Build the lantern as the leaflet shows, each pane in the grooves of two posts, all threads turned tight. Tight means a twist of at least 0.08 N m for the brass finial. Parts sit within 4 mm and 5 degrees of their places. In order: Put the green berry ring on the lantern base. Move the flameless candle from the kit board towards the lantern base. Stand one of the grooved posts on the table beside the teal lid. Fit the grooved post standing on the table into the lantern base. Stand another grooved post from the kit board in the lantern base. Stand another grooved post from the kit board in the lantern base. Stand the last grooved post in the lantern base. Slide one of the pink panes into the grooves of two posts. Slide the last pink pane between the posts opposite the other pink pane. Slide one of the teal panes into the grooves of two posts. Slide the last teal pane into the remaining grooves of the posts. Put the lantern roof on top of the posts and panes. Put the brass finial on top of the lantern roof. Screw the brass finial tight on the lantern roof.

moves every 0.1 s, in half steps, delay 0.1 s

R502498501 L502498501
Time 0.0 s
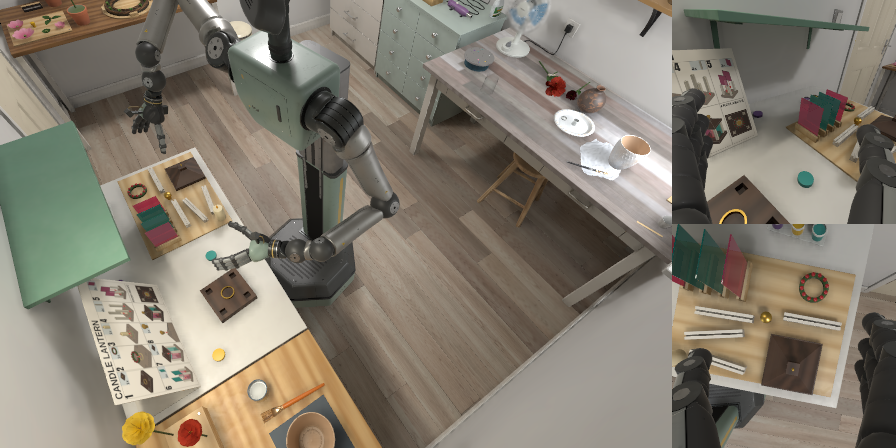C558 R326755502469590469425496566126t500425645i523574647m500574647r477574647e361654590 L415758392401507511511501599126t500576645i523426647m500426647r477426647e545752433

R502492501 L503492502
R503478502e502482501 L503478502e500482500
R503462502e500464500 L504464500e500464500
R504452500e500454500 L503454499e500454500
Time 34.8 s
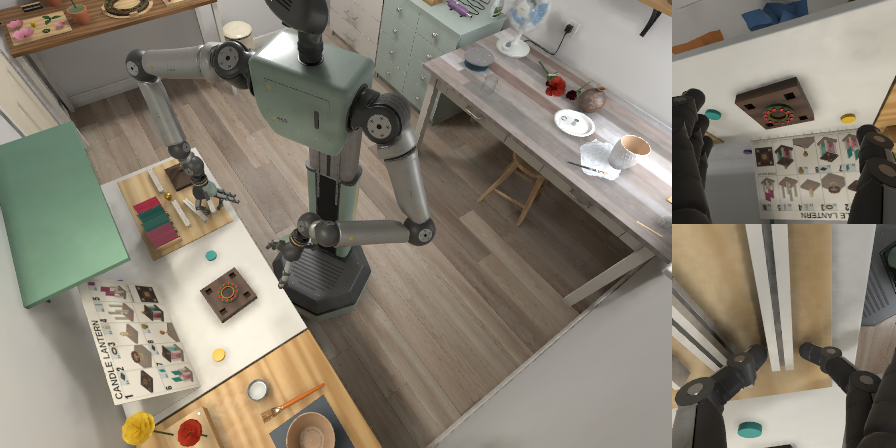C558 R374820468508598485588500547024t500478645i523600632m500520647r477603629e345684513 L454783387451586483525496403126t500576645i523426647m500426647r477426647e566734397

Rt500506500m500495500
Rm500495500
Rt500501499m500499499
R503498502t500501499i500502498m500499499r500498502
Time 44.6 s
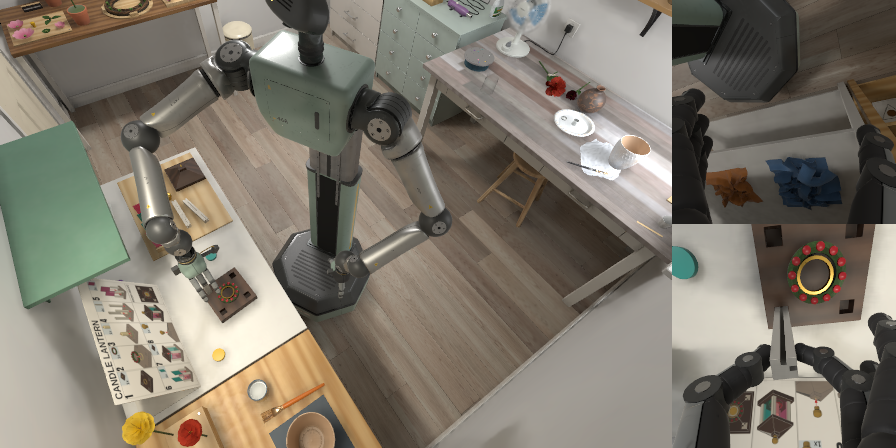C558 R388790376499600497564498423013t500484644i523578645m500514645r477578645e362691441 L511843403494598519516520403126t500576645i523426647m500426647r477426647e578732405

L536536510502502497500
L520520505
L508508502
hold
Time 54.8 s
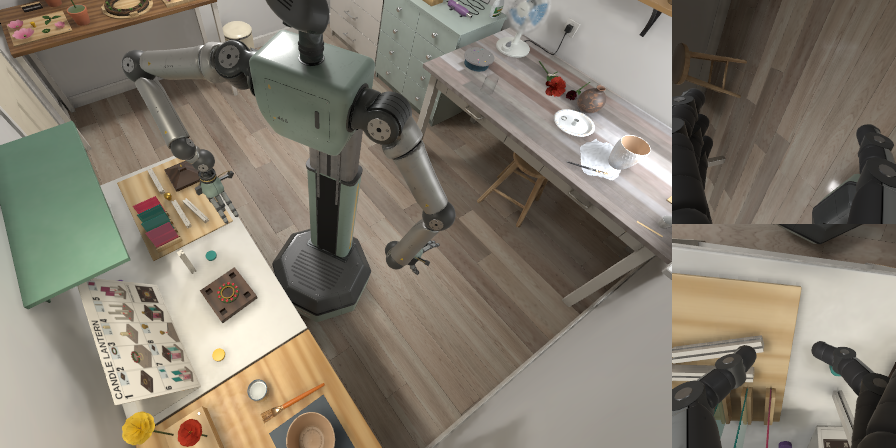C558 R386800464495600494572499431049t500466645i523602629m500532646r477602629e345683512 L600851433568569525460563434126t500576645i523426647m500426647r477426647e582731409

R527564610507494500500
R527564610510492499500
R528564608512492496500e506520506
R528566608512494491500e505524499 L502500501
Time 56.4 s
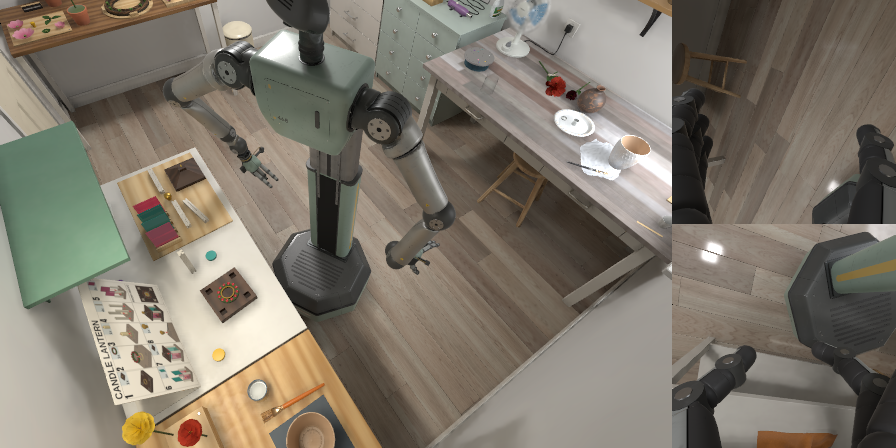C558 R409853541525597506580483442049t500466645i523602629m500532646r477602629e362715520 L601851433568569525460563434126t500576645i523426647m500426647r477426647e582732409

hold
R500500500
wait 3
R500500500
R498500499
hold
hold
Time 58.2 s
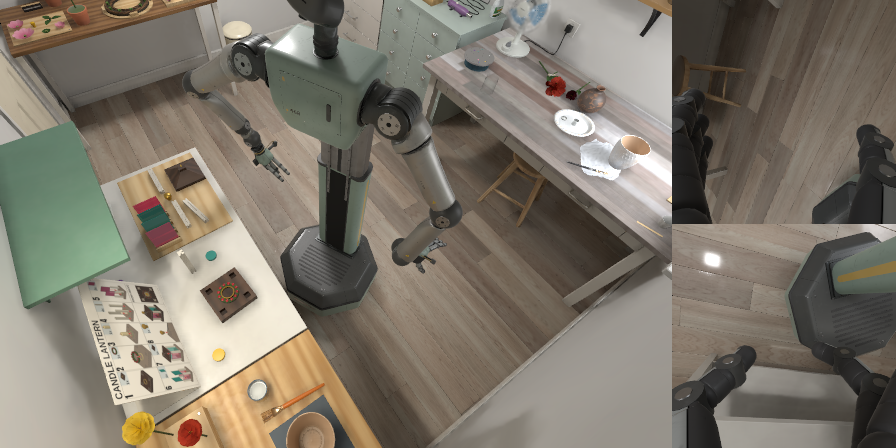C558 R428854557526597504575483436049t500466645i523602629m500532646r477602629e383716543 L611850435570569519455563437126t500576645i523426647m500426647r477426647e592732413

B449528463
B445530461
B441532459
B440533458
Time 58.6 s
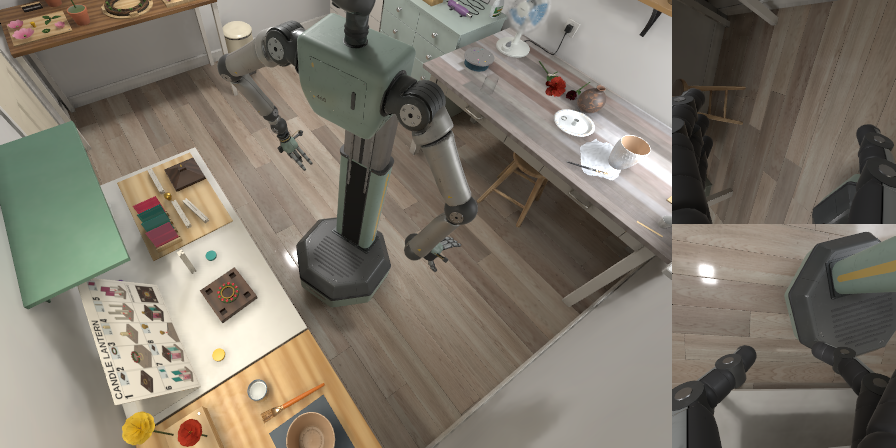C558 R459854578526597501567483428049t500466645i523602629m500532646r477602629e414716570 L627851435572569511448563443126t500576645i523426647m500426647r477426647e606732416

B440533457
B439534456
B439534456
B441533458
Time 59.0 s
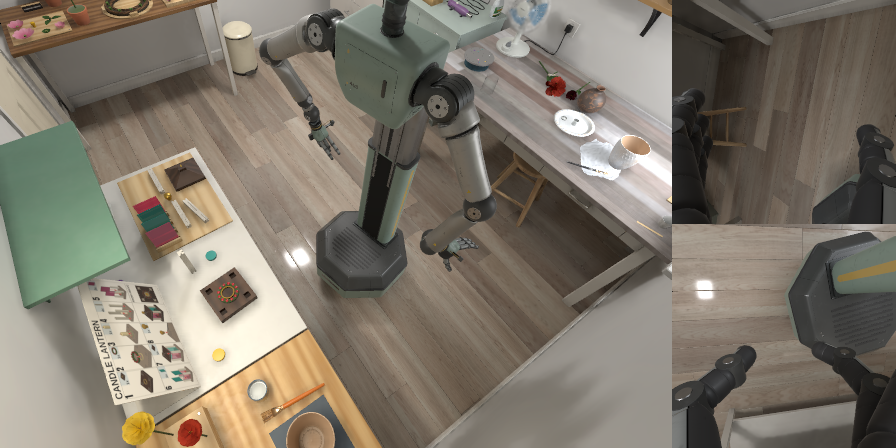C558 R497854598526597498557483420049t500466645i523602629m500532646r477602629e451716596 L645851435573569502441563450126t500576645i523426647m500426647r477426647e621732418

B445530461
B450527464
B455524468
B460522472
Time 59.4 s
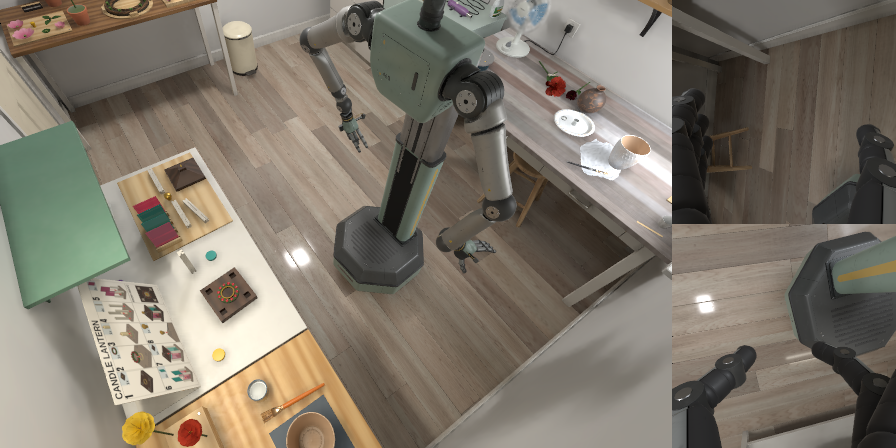C558 R534854612525597495548483414049t500466645i523602629m500532646r477602629e485716614 L661851432572569493435563457126t500576645i523426647m500426647r477426647e635732418

B466518476
B473514481
B479511485
B487506491
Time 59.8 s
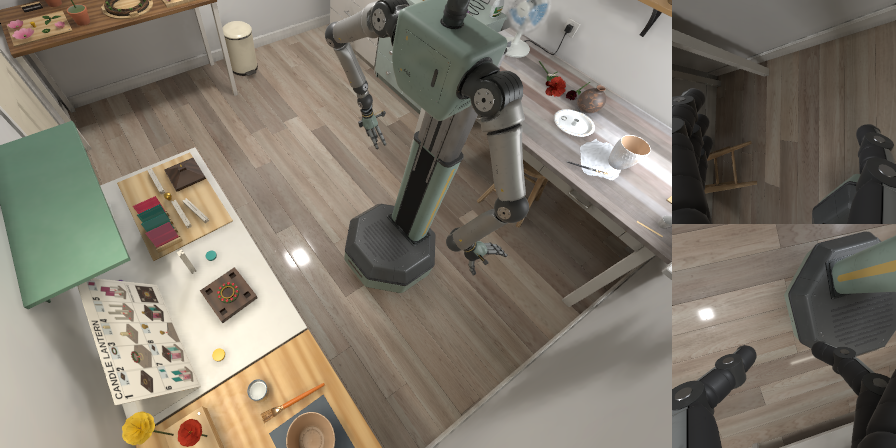C558 R557854618524597493541483411049t500466645i523602629m500532646r477602629e505716622 L671851429571569488432563462126t500576645i523426647m500426647r477426647e642732417

hold
hold
hold
hold
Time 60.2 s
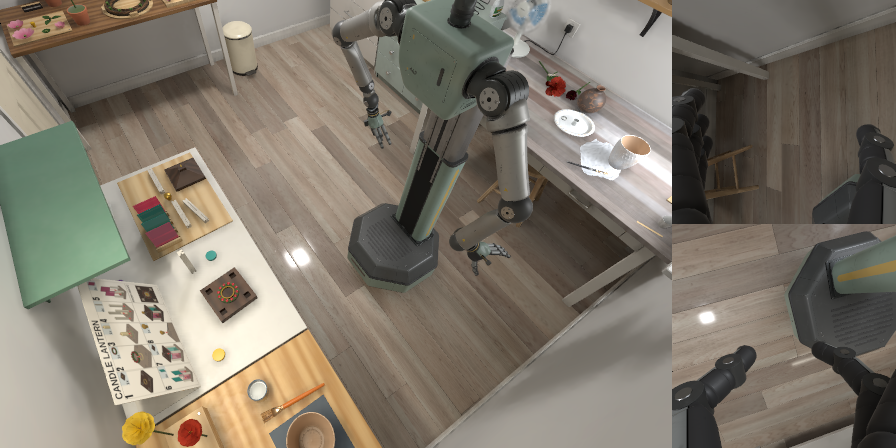C558 R558854618525597493541483410049t500466645i523602629m500532646r477602629e507716623 L670851429571569488432563462126t500576645i523426647m500426647r477426647e642732417

hold
hold
hold
hold
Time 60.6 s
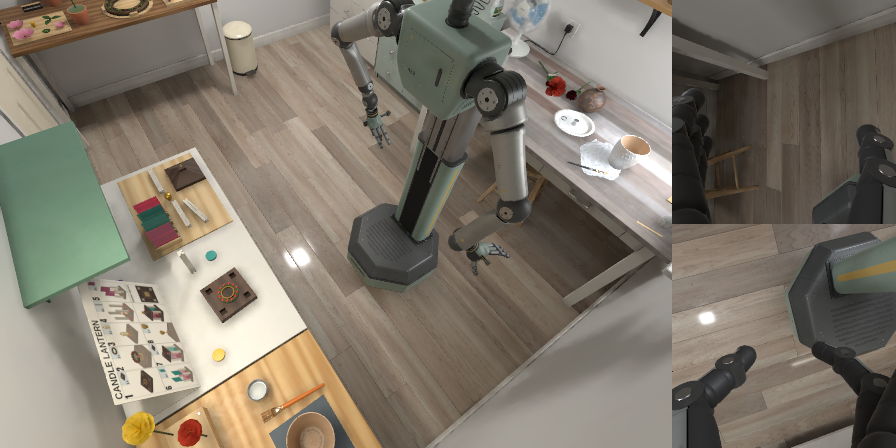C558 R558854618525597493541483410049t500466645i523602629m500532646r477602629e507716623 L671851429571569488432563462126t500576645i523426647m500426647r477426647e642732417

hold
R490496494499500502500 L488496497498498503500
R475492483498500503500 L472492492496498507500
R452486468495500509500 L446486486492494514500
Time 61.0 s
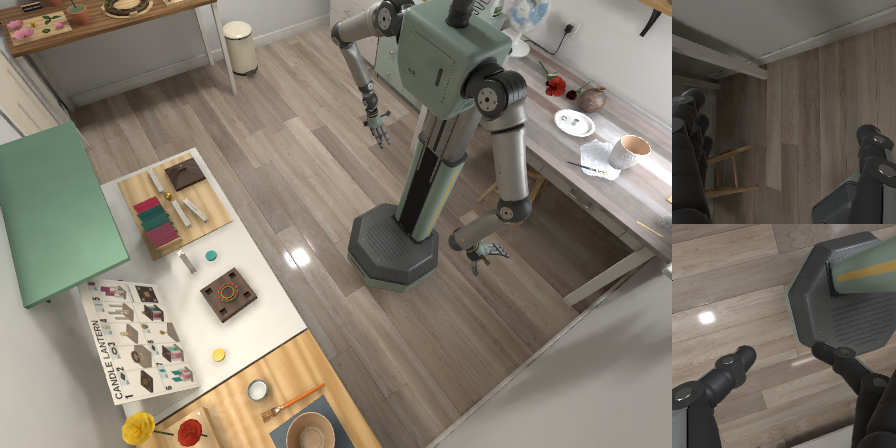C558 R556853617524597492541483410049t500466645i523602629m500532646r477602629e506714623 L669850429570570487432562461126t500576645i523426647m500426647r477426647e643731416

R428478453494500513500 L417482482487490520500
R408474439491500518500 L395476476484486530500
R396472432489500522500 L380472474482482538500
R393468430487498525500e476464504 L377470472478478543500
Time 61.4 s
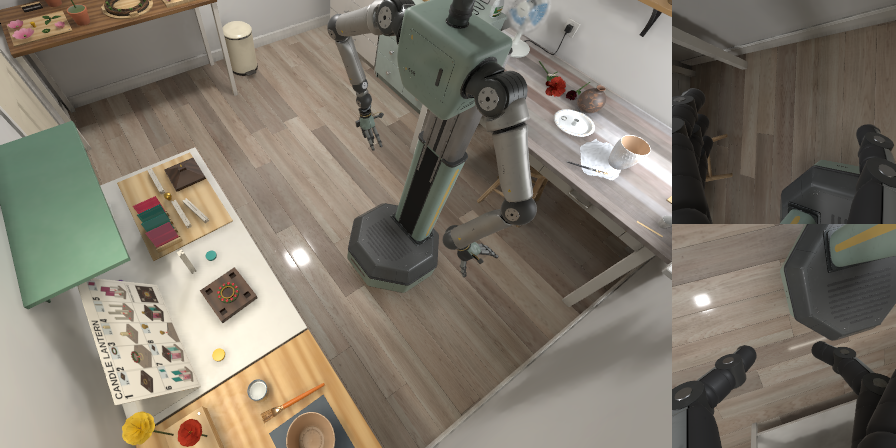C558 R539848606513598487543483411049t500466645i523602629m500532646r477602629e501707625 L649846424558580485426544450126t500576645i523426647m500426647r477426647e644724410

R395468431485498528500e480470502 L380470474478476548500
R395470431486500531500 L379470471479472553500
R394470428484500535500 L378470473482470557500
R394468428483500536500 L378472473484468561500
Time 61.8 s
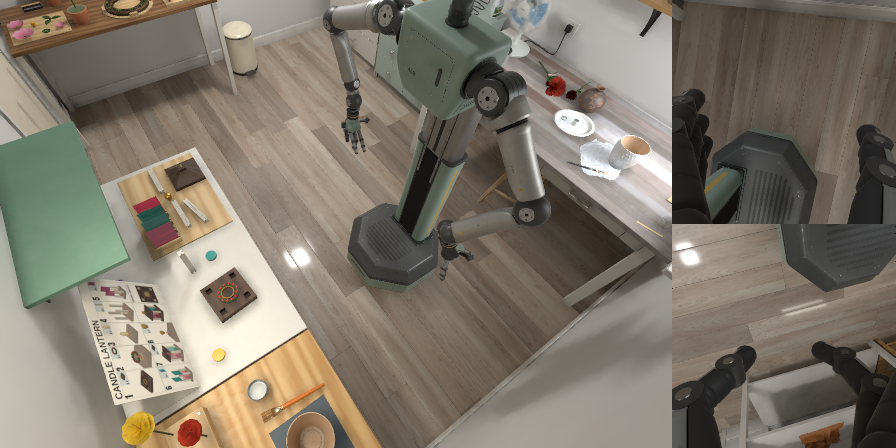C558 R515842591493597477547483413049t500466645i523602629m500532646r477602629e498701626 L622840418529594480428508431126t500576645i523426647m500426647r477426647e649714404

R393468430483500536500 L376472473486466564500
R396470432483500536500 L378472473493466566500
R395472431483500536500e492516483 L380472474496464568500
R396472429483500536500e490522478 L381474472499466567500
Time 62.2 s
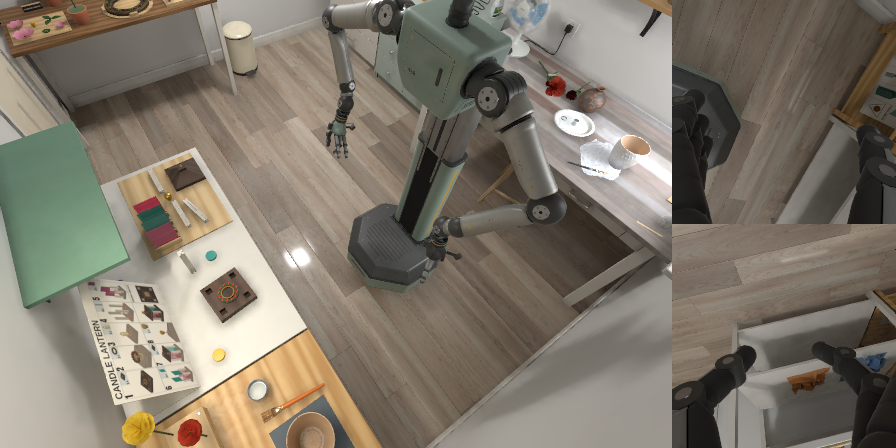C558 R491835575467588466552486415049t500466645i523602629m500532646r477602629e496702624 L594833412489596475454473415126t500576645i523426647m500426647r477426647e653708402

R395472431484500537500e492528474 L379474471502468567500
R395470431484500537500 L378474470506468567500
R393470430484500537500 L378476473510470567500
R396472432485502536500 L378476473512474566500
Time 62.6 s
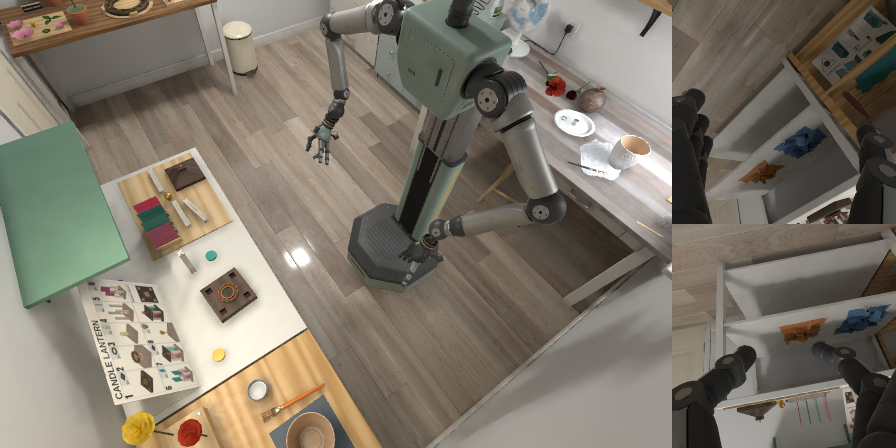C558 R467828560446572456555491417049t500466645i523602629m500532646r477602629e495709618 L566827406452583471493464407126t500576645i523426647m500426647r477426647e652714405

R396472432486502534500 L378476473514478562500
R395472431487500529500e489536449 L377476472516482559500
R393472430488500528500e486534442 L376478473516484554500
R393470430489502526500e489536442 L377478474517486548500
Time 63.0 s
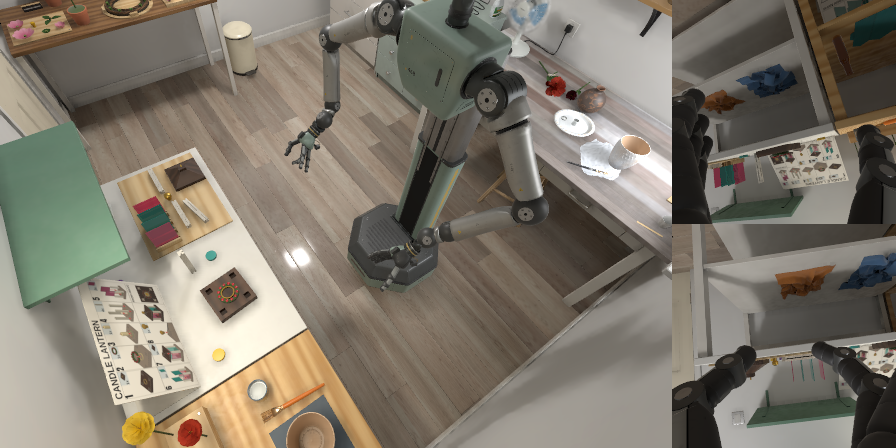C558 R440821542430550449557496418049t500466645i523602629m500532646r477602629e493717608 L535820399422555469524481405126t500576645i523426647m500426647r477426647e644726412

R401474435491502523500e492534444 L385478474516490543500
R417476444493502519500e493526446 L401478477512494533500
R434478455494502513500 L423482484509496524500
R457484471498500508500 L449486488505498515500
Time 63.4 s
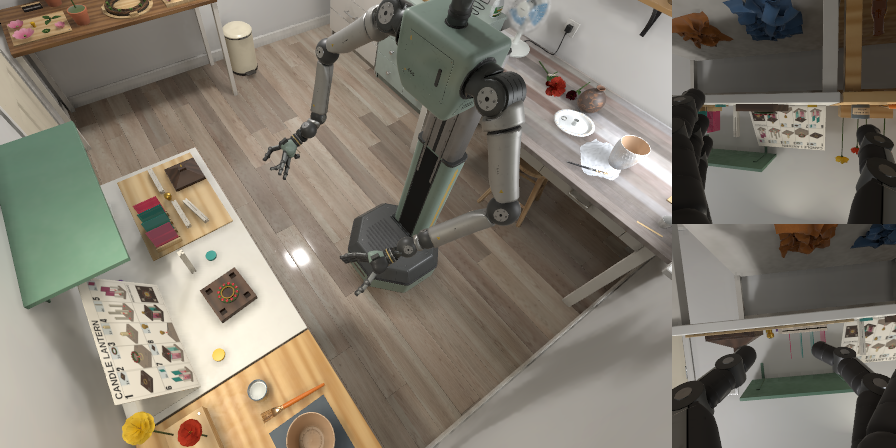C558 R423817531423537448556499417049t500466645i523602629m500532646r477602629e491723597 L515816394413538469532496405126t500576645i523426647m500426647r477426647e631735418

R476490485499500506500 L473492495502498508500
R493496493 L491496499
R501498498
hold
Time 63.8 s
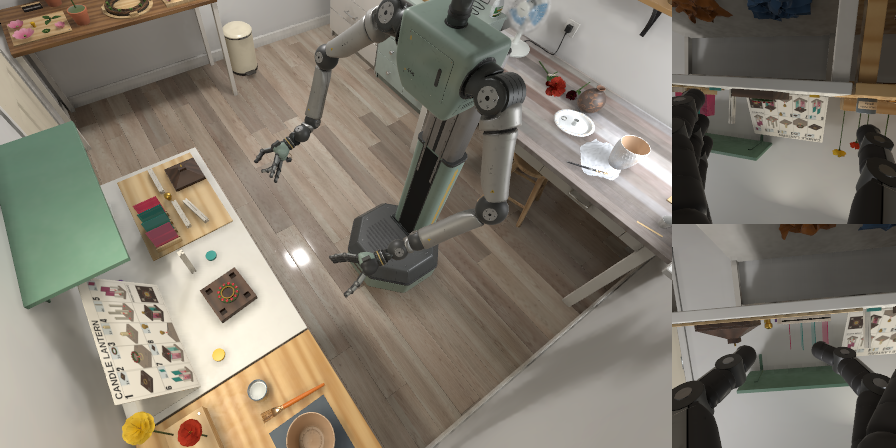C558 R418815527422534447556500417049t500466645i523602629m500532646r477602629e491724594 L509815393411534469533500406126t500576645i523426647m500426647r477426647e628737419

hold
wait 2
R502498504 L501498498
hold
L503498499
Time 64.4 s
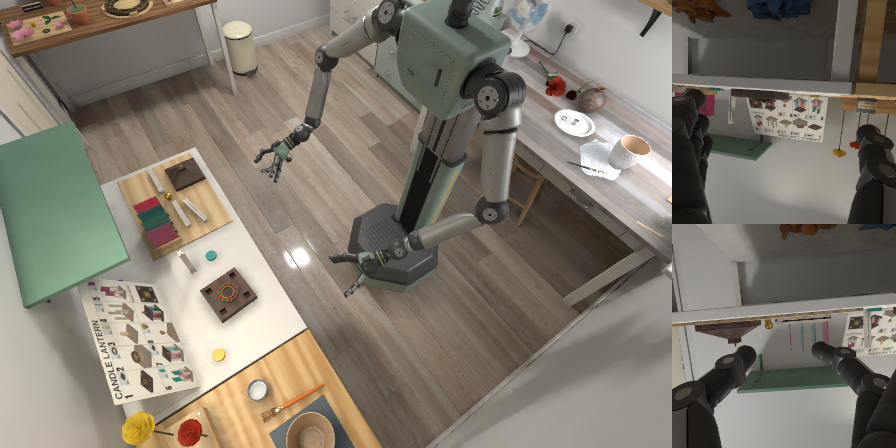C558 R418815528422534448556500417049t500466645i523602629m500532646r477602629e491724595 L509815393411534469533500406126t500576645i523426647m500426647r477426647e628737419

hold
hold
L502500501
R503500499 L502502501
R503508499e498508499 L502508501e497508498
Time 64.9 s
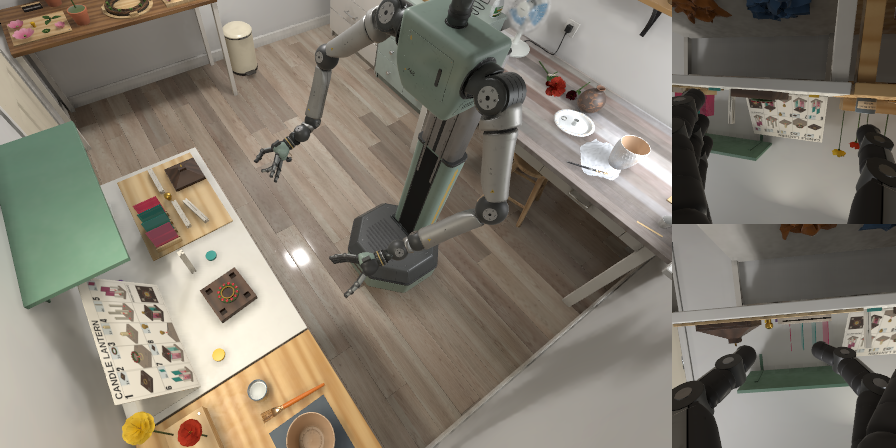C558 R418815528422534447556500417049t500466645i523602629m500532646r477602629e491724595 L509815393411534469533500406126t500576645i523426647m500426647r477426647e627737419

R502516501e497518501 L502516501e498518496
R502522501e497524501 L502524501e499526497
R502528501e498530499 L502530501e498532499
R502536501e501538498 L502536501e498538499
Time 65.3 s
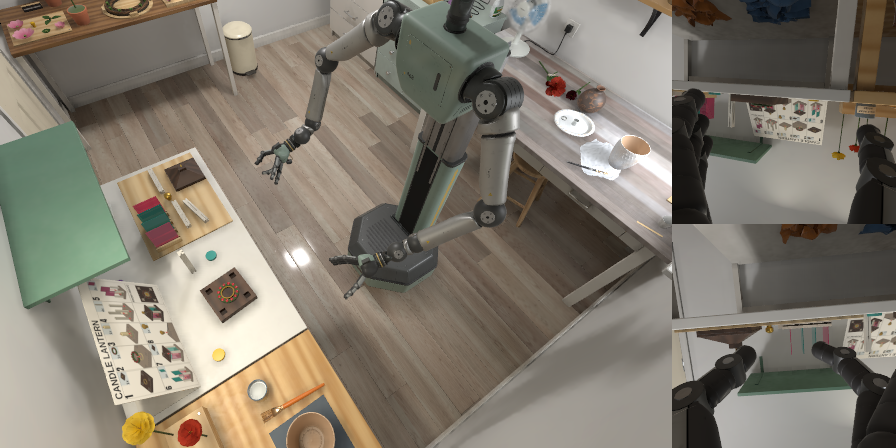C558 R418820528422534448556500417049t500466645i523602629m500532646r477602629e491729595 L509820393411534469533500406126t500576645i523426647m500426647r477426647e627742419

R502542501e502544497 L502542501e497544501
R503548499e504548493 L500546500e495546504
R503552499e505552491 L502552501e491548506
R503546499e503548495 L502548501e495546504
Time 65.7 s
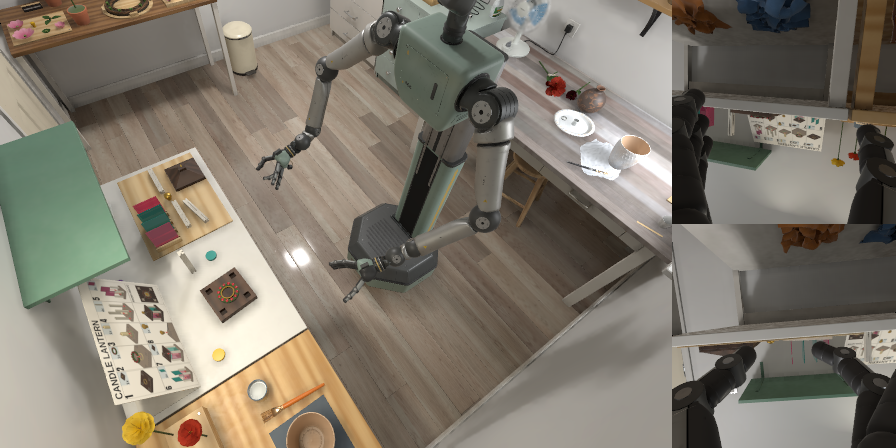C558 R418831528422534447556500417049t500466645i523602629m500532646r477602629e492739593 L509831393411534469533500406126t500576645i523426647m500426647r477426647e626752419

R500542500e499544497 L503542499e497544501
R500538500e498540499 L502538501e499542497
R502538501e499540502 L502538501e498542499
R502540501e500542500 L502540501e497542501
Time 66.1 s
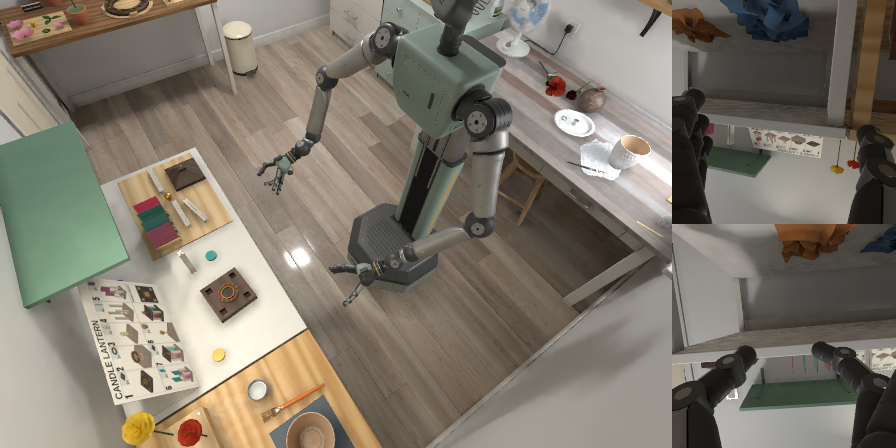C558 R418841528422534447556500417049t500466645i523602629m500532646r477602629e492749593 L509840393411534469533500406126t500576645i523426647m500426647r477426647e626761419

R502540501e501542498 L503542499e497542501
R503540499e498542499 L502540501e498542499
R503540499e498542499 L500540500e500544500
R500540500e501544498 L500542500e499544502
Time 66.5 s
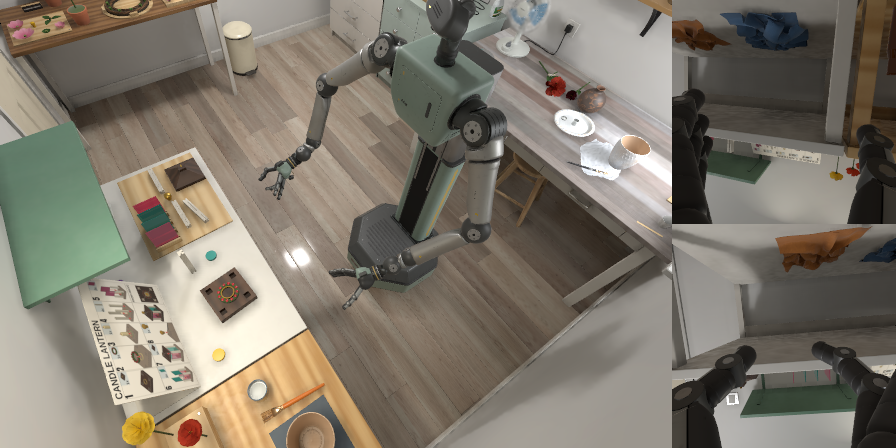C558 R418850528422534447556500417049t500466645i523602629m500532646r477602629e492758593 L509850393411534469533500406126t500576645i523426647m500426647r477426647e626771419

R502540501e500544500 L502542501e499542502
R502542501e501542498 L502540501e497542501
R502540501e499542497 L503542499e498542499
R503538499e500540500 L502538501e498542499
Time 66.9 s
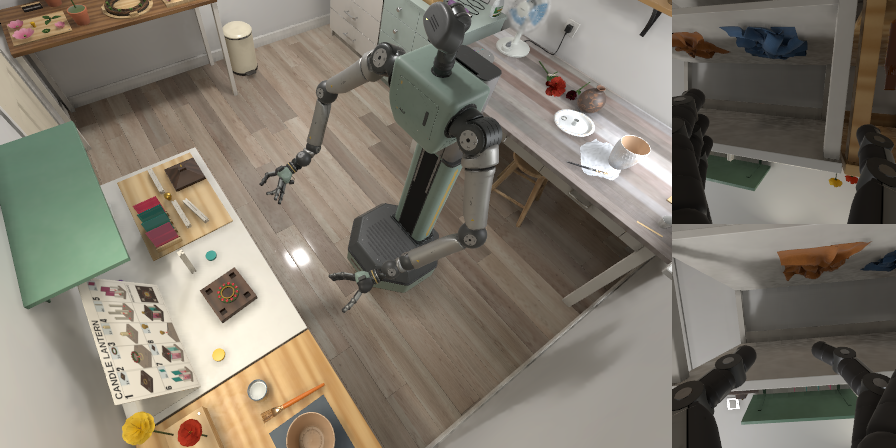C558 R418860528422534447556500417049t500466645i523602629m500532646r477602629e492768593 L509860393411534469533500406126t500576645i523426647m500426647r477426647e626780420

R500540500e501542498 L502540501e497542501
R502540501e501542498 L502540501e499542502
R502536501e498540499 L500538500e500540500
R500538500e500540500 L500540500e498542499
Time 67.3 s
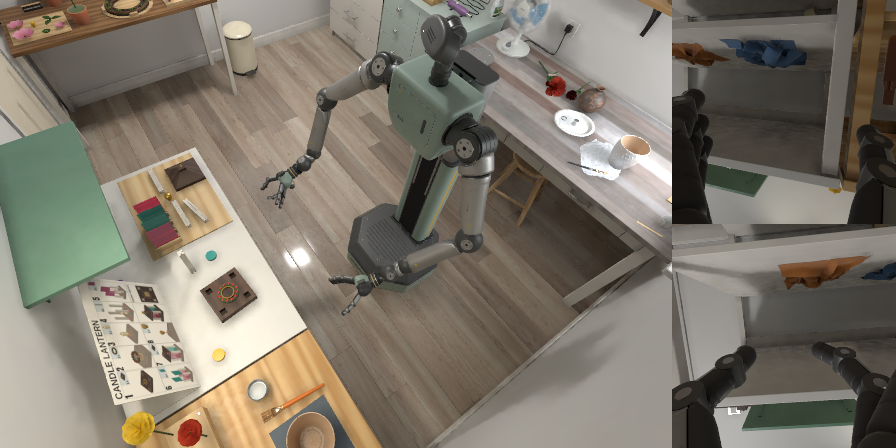C558 R418868528422534447556500417049t500466645i523602629m500532646r477602629e492776593 L509868393411534469533500406126t500576645i523426647m500426647r477426647e626789420

R500542500e501544498 L502542501e497544501
R503540499e500540500 L502538501e500540500
R503538499e498540499 L502538501e500540500
R502540501e500542500 L503540499e498542499
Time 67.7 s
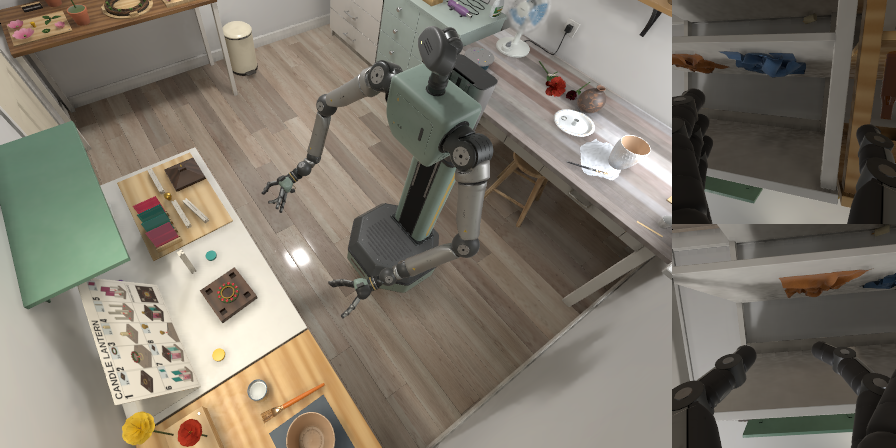C558 R418877528422534447556500417049t500466645i523602629m500532646r477602629e492786593 L509877393411534469533500406126t500576645i523426647m500426647r477426647e626798419

R500538500e500540500 L500538500e498542499
R502540501e500542500 L500540500e497542501
R502540501e501542498 L502542501e497544501
R502540501e500542500 L502540501e500542500
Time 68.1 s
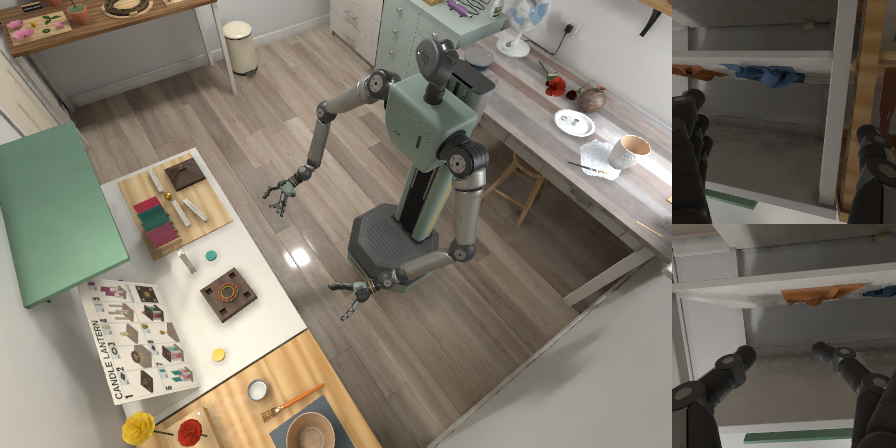C558 R418886528422534447556500417049t500466645i523602629m500532646r477602629e492795593 L509886393411534469533500406126t500576645i523426647m500426647r477426647e626807419

R500540500e498542499 L502540501e500544500
R500540500e498542499 L503542499e500544500
R500540500e500542500 L501540498e498542499
R502540501e499542502 L500540500e499542497
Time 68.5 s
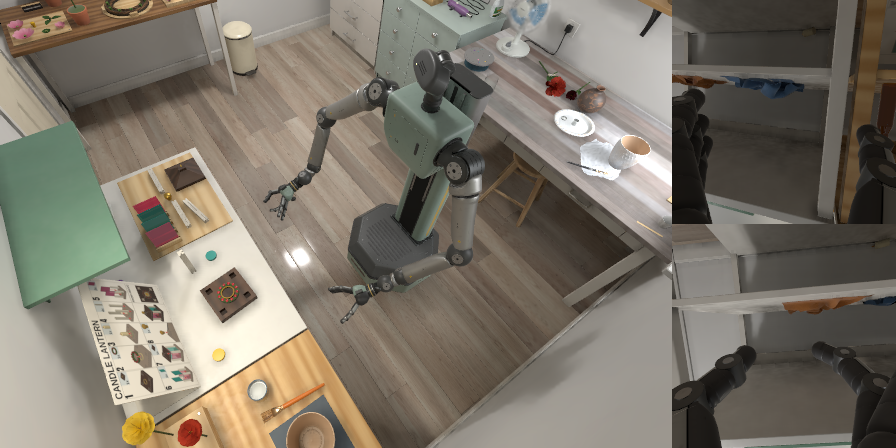C558 R418896528422534447556500417049t500466645i523602629m500532646r477602629e492804593 L509896393411534469533500406126t500576645i523426647m500426647r477426647e627817419

R503532499e496536507 L500532500e503540495
R502524501e496528507 L503524499e505532496
R502518501e499520502 L503518499e501522498
R500510500e499512497 L502510501e497512501
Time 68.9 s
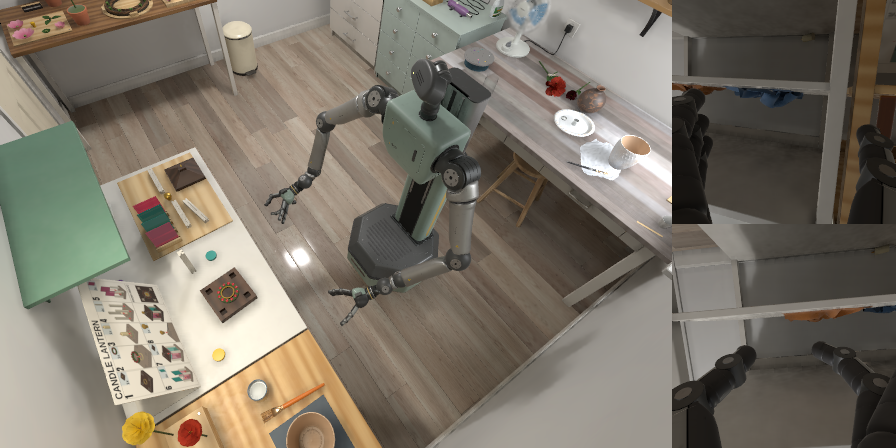C558 R418902528422534448556500417049t500466645i523602629m500532646r477602629e491810595 L509901393411534469533500406126t500576645i523426647m500426647r477426647e628823418

hold
R502500501
L500500500
hold
hold
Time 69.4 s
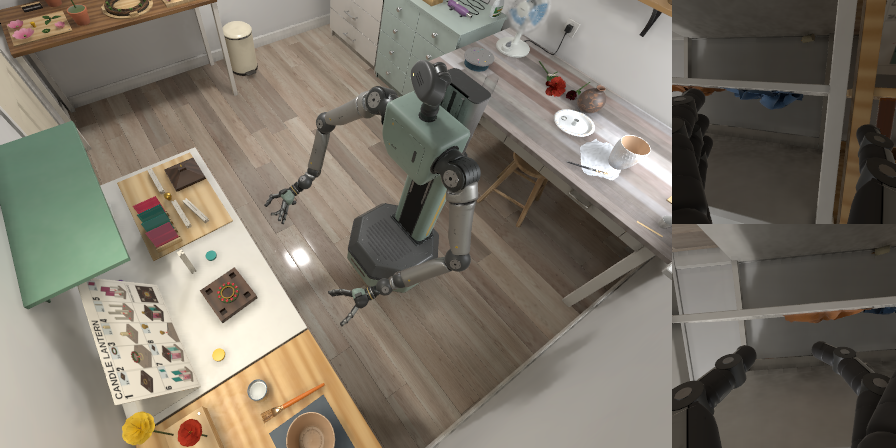C558 R418902528422534447556500417049t500466645i523602629m500532646r477602629e491811595 L509902393411534469533500406126t500576645i523426647m500426647r477426647e627824418

L502500501
R503504499 L502504501
R502510501e501512498 L502510501e499512502
R500518500e499520502 L500518500e500522500
R500524500e499528502 L500526500e501528498
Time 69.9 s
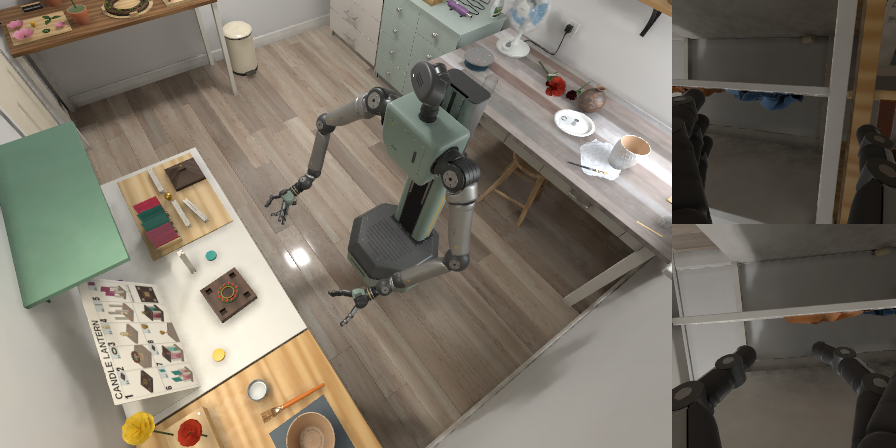C558 R418905528422534447556500417049t500466645i523602629m500532646r477602629e491813594 L509905393411534469533500406126t500576645i523426647m500426647r477426647e627826419

R500530500e500534500 L500532500e498534499
R502538501e501540498 L502538501e500538500
R502546501e501546494 L502544501e496544502
R502552501e505550491 L502550501e494548506
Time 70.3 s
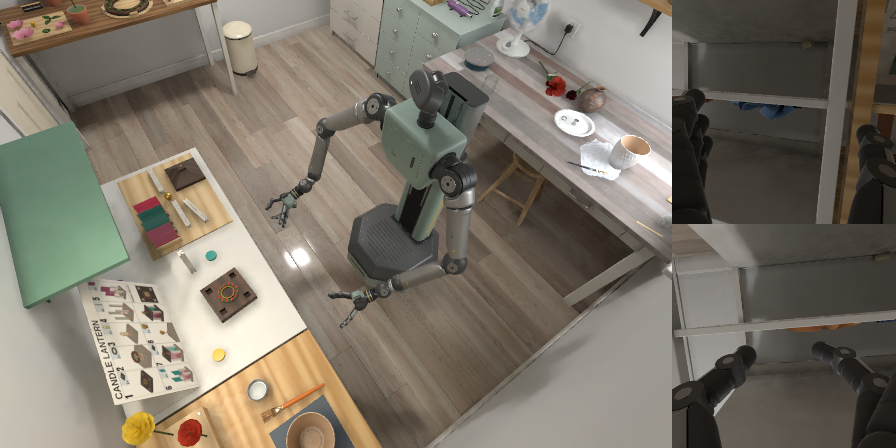C558 R418913528422534447556500417049t500466645i523602629m500532646r477602629e491822594 L509913393411534469533500406126t500576645i523426647m500426647r477426647e627835419

R501548498e504548493 L500548500e495546504
R501542498e502544497 L501544498e496542502
R500538500e500540500 L500540500e497542501
R502538501e499540502 L502540501e500542500
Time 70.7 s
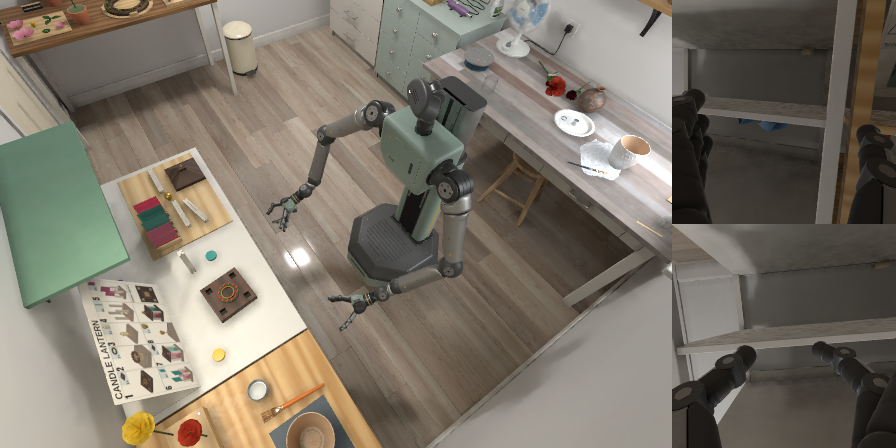C558 R418924528422534447556500417049t500466645i523602629m500532646r477602629e492832593 L509924393411534469533500406126t500576645i523426647m500426647r477426647e626844420

R500540500e500542500 L502540501e500542500
R500540500e501542498 L502540501e500542500
R503538499e500540500 L500538500e500540500
R502540501e500540500 L500540500e498542499
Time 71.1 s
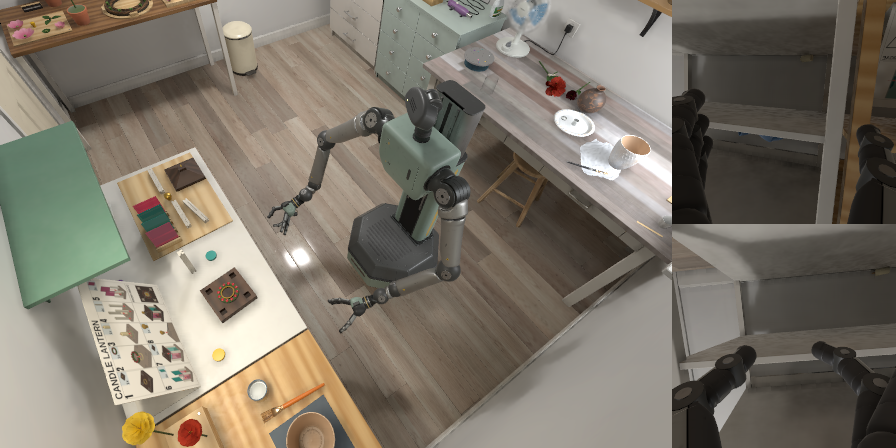C558 R418933528422534447556500417049t500466645i523602629m500532646r477602629e492841593 L509932393411534469533500406126t500576645i523426647m500426647r477426647e626853419

R500542500e501544498 L502544501e497544501
R500540500e501542498 L502542501e500542500
R500538500e500540500 L500538500e500540500
R500540500e501542498 L500540500e499542502
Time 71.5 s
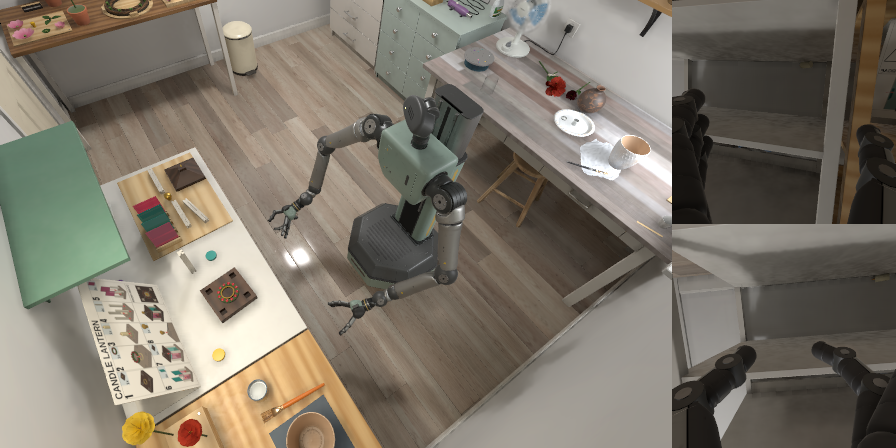C558 R418942528422534447556500417049t500466645i523602629m500532646r477602629e492850593 L509942393411534469533500406126t500576645i523426647m500426647r477426647e626863419

R502540501e501542498 L500540500e499542502
R503540499e500540500 L502540501e500542500
R500540500e500542500 L500540500e500542500
R500538500e500540500 L500538500e500540500
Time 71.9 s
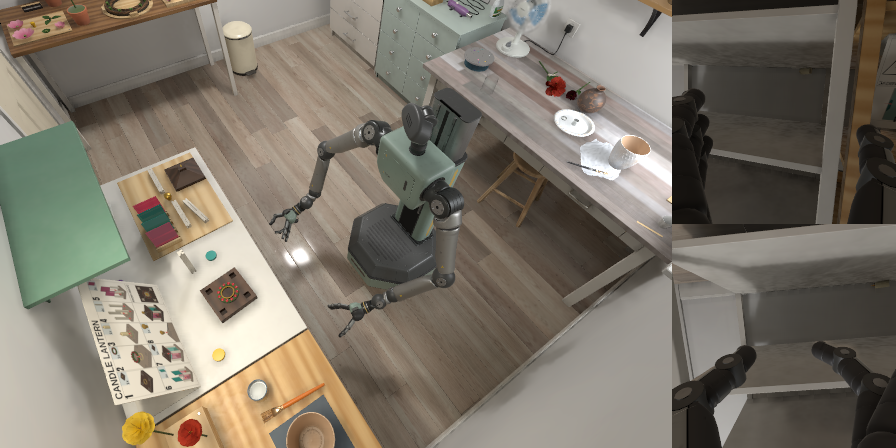C558 R418951528422534447556500417049t500466645i523602629m500532646r477602629e492859593 L509951393411534469533500406126t500576645i523426647m500426647r477426647e626872420

R502538501e499540502 L502538501e501540498
R500538500e499540502 L502540501e501542498
R500540500e498542499 L500542500e500544500
R500544500e502546497 L500544500e496544502
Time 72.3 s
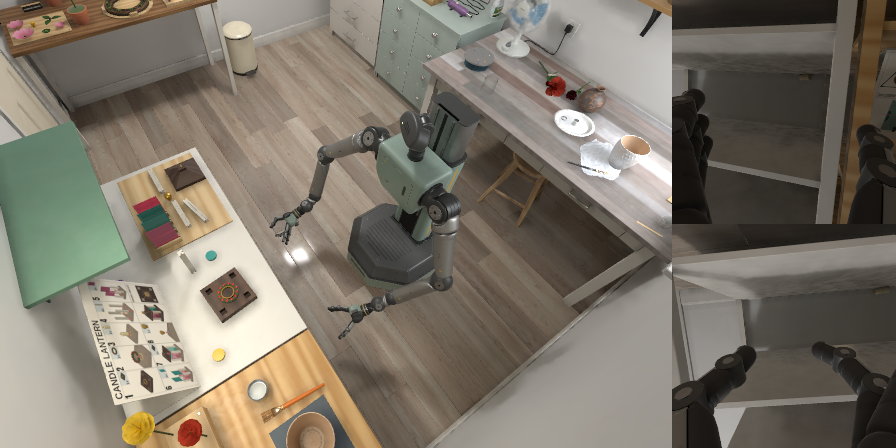C558 R418960528422534447556500417049t500466645i523602629m500532646r477602629e492869593 L509960393411534469533500406126t500576645i523426647m500426647r477426647e626881419

R500540500e501542498 L501540498e500540500
R502540501e501542498 L500540500e500542500
R500538500e500540500 L500540500e500542500
R503540499e500542500 L502540501e500542500
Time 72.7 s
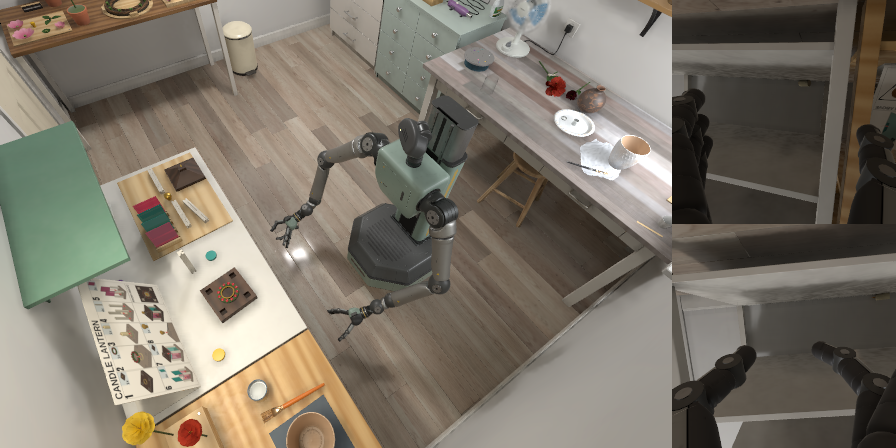C558 R418970528422534447556500417049t500466645i523602629m500532646r477602629e492878593 L509970393411534469533500406126t500576645i523426647m500426647r477426647e626890419

R500542500e501544498 L500542500e500542500
R500542500e501544498 L500542500e499544502
R500540500e500542500 L500540500e500542500
R502538501e499540502 L502538501e501540498
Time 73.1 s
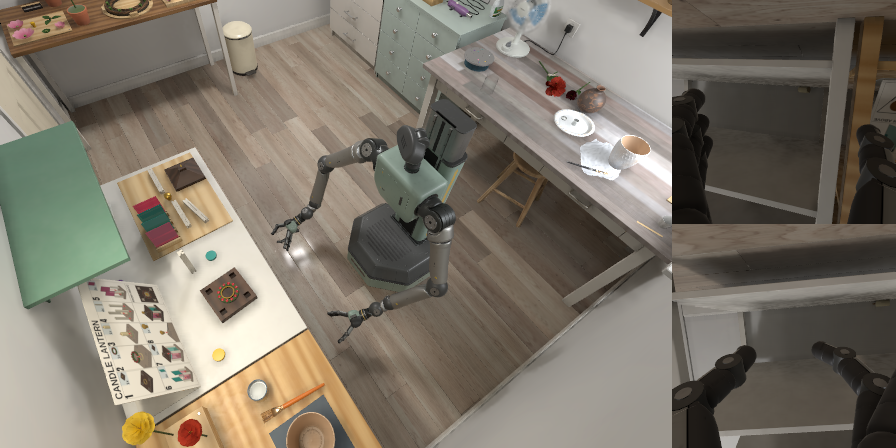C558 R418979528422534447556500417049t500466645i523602629m500532646r477602629e492887593 L509979393411534469533500406126t500576645i523426647m500426647r477426647e626900419

R500536500e498538503 L500536500e501540498
R500530500e496534507 L500532500e505538496
R500524500e496526507 L501524498e506530494
R502516501e498518503 L501516498e502520497
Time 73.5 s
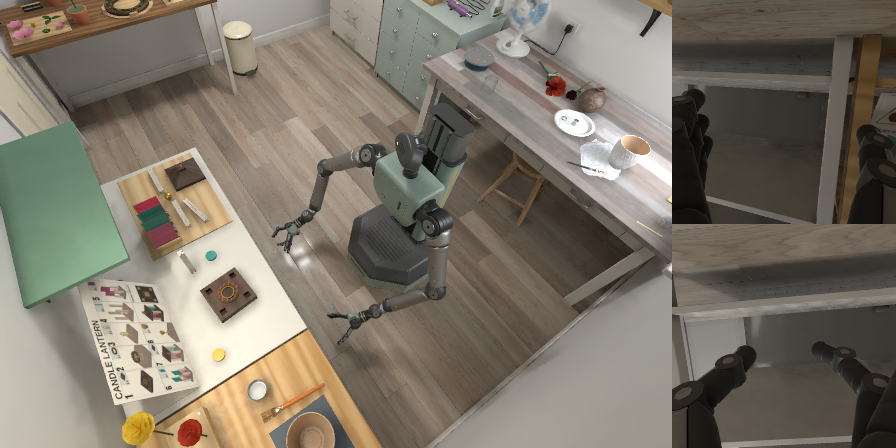C558 R418986528422534447556500417049t500466645i523602629m500532646r477602629e491895595 L509986393411534469533500406126t500576645i523426647m500426647r477426647e627908418

R500508500e500510500 L500510500e499510502
R500502500
hold
hold
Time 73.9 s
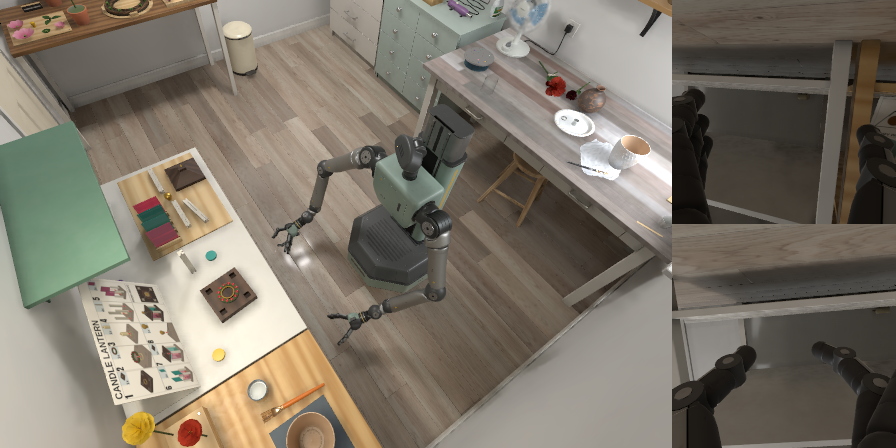C558 R418987528422534447556500417049t500466645i523602629m500532646r477602629e491896595 L509987393411534469533500406126t500576645i523426647m500426647r477426647e627909419

hold
L497494501499502502500
L488482500499504506500
L474462500495506511500
L460438501489510519500e493500500
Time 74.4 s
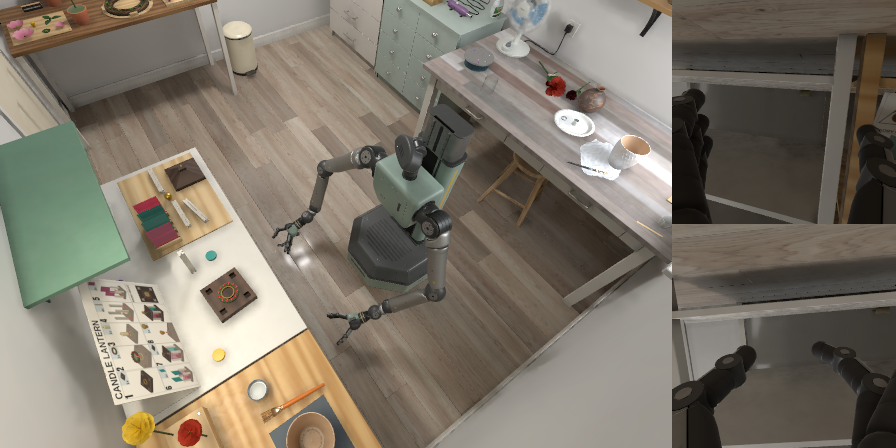C558 R418987528422534447556500417049t500466645i523602629m500532646r477602629e491896595 L506983393409530471530499405126t500576645i523426647m500426647r477426647e627909418

L451414500484514526500e492502502
L443390501480516532500e489500498
L441364501476516539500e484500495
L444344503470518545500e482500496
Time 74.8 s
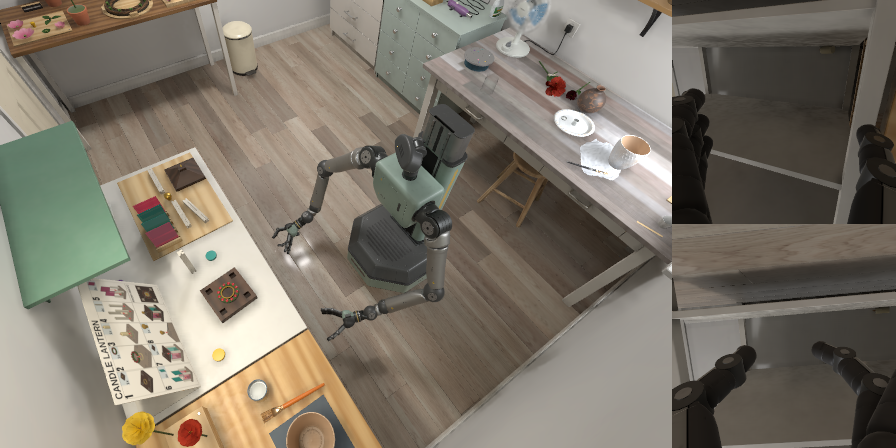C558 R418987528422534447556500417049t500466645i523602629m500532646r477602629e491896595 L494960394402505479521491403126t500576645i523426647m500426647r477426647e625909417

L451318503462518554500e479498496
L468302506455516559500e477498495
L488298512451512561500e477498495
L508290517447508568500e473498495
